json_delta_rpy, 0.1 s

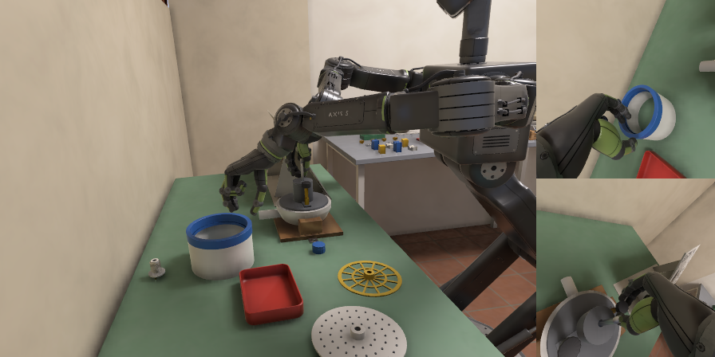R 497 19 144, 0 1 -100, 64 -77 -1, 18, tips 15 29 124, 24 63 125, 6 62 125, -10 40 64, -21 40 58. L 634 289 153, 16 19 -97, -91 40 -7, 35, tips 15 -22 124, 24 -72 125, 6 -71 126, -10 -40 66, -22 -39 60. Base. Camera 535 1030 457, 5 -95 -31, -100 -3 -7

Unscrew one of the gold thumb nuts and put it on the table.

{"right": {"rotation": {"roll": -0.1, "pitch": 0.1, "yaw": 10.2}, "grip": 0.02, "ring": {"ring_x": 0.0, "ring_y": 0.0, "ring_z": -1.6}, "little": {"little_x": 0.1, "little_y": 1.0, "little_z": -1.4}}}
